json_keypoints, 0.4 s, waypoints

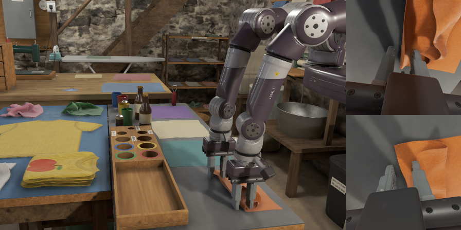R 467 -85 14, 0 -1 -100, -100 0 0, 30. L 456 96 14, -1 0 -100, -100 1 1, 30. Base. Camera 822 812 486, -21 -94 -28, -98 21 3
{"right": {"points": [467.2, -83.6, 134.1, 492.4, -84.6, 14.1, 442.1, -84.6, 14.1]}, "left": {"points": [457.3, 95.7, 134.4, 431.7, 96.1, 14.6, 481.3, 95.5, 14.3]}, "base": [0.0, 0.0, 0.000]}

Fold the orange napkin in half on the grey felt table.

{"right": {"points": [460.8, -84.4, 134.1, 480.2, -85.2, 14.2, 441.8, -85.2, 14.1]}, "left": {"points": [450.9, 95.0, 134.4, 431.4, 95.3, 14.5, 469.0, 94.9, 14.3]}, "base": [-0.7, 0.0, 0.000]}
